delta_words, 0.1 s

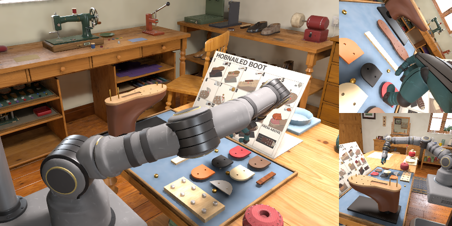R 202 498 843, 7 100 7, -64 -1 77, 13, tips 14 21 90, 14 58 91, 5 37 63. Base. Camera 609, 0 43 90, 100 1 0

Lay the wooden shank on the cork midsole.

R right 56 down 31 near 42 tipaway 1 tipright 1t500499500i500500500m501500500 B500500500
